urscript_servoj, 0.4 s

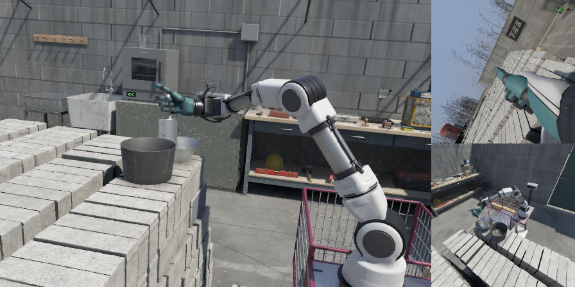R joints 107 33 -24 81 113 74 -14, 78 -809 1307, 90 -41 12, -40 -91 -9, 0, tips 70 93 80, 22 41 62, 6 39 54, -12 41 47. Camera 1179 -399 1481, -95 -17 -26, -20 98 7
servoj([1.8696, 0.5684, -0.4180, 1.4188, 1.9703, 1.2832, -0.2521])
rq_move(255)
set_thumb([0.070, 0.093, 0.080])
set_index([0.022, 0.041, 0.062])
set_middle([0.006, 0.039, 0.054])
set_ring([-0.012, 0.041, 0.047])

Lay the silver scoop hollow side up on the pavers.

servoj([1.8858, 0.6179, -0.4205, 1.3291, 1.9142, 1.2501, -0.0393])
set_thumb([0.064, 0.096, 0.079])
set_index([0.022, 0.043, 0.060])
set_middle([0.005, 0.043, 0.054])
set_ring([-0.012, 0.043, 0.047])
